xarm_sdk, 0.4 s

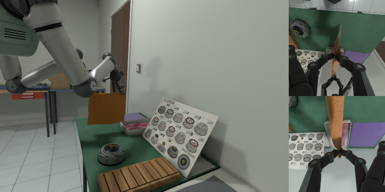R 592 -126 283, 29 -27 -92, 46 88 -12, 0, tips 0 -5 142, 23 102 129, 0 12 146, -23 102 129. L 416 -28 282, 26 -22 -94, 45 89 -8, 0, tips 0 4 142, 23 -102 129, 0 -13 146, -23 -102 130. Base. Camera -120 -823 458, 80 57 -19, 59 -81 7
right.set_servo_cartesian([592.4, -125.7, 282.9, -172.5, 22.1, 155.4])
right.set_gripper_position(0)
right.move_thumb(0.0, -5.0, 142.4)
right.move_index(23.0, 102.2, 129.4)
right.move_middle(0.0, 12.1, 146.0)
right.move_ring(-23.0, 102.5, 129.3)
left.set_servo_cartesian([415.6, -27.7, 282.1, -175.1, 19.0, 154.6])
left.set_gripper_position(0)
left.move_thumb(0.0, 4.3, 141.9)
left.move_index(23.0, -102.1, 129.4)
left.move_middle(0.0, -13.4, 146.3)
left.move_ring(-23.0, -101.6, 130.2)
base.move(0.0, 0.0, 0.0)

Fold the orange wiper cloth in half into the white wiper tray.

right.set_servo_cartesian([590.7, -124.1, 284.0, -172.4, 22.3, 155.4])
right.move_thumb(0.0, -2.9, 141.5)
right.move_index(23.0, 102.9, 129.6)
right.move_middle(0.0, 6.3, 143.9)
right.move_ring(-23.0, 101.9, 129.1)
left.set_servo_cartesian([413.9, -26.0, 282.9, -175.0, 19.1, 154.7])
left.move_thumb(0.0, 2.5, 141.2)
left.move_index(23.0, -102.0, 130.4)
left.move_middle(0.0, -7.8, 144.3)
left.move_ring(-23.0, -102.7, 129.5)
base.move(23.9, -12.2, 0.0)
